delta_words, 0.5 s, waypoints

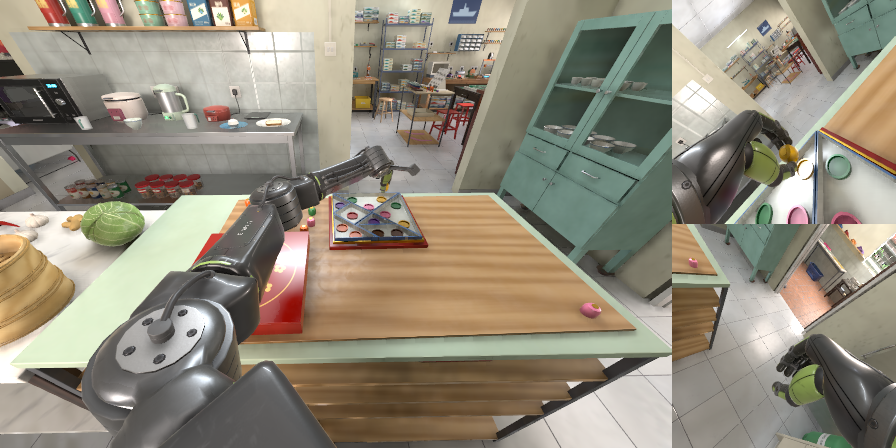R 504 249 -217, 0 100 0, 87 0 50, 15, tips 15 32 125, 21 62 125, 4 62 125, -12 62 122, -27 64 109. L 173 384 735, 11 94 32, -32 34 -88, 24, tips 15 -26 124, 24 -65 126, 6 -64 125, -10 -41 65, -21 -39 58. Base. Head 46 37. Camera 478, 0 60 80, 100 0 0

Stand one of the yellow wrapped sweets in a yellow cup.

R right 0 close 1i500501500m500499500l500500500 L left 2 down 17 tipaway 0 close 4t500498500i500502500m500501500r500500500l500500499 B500500500
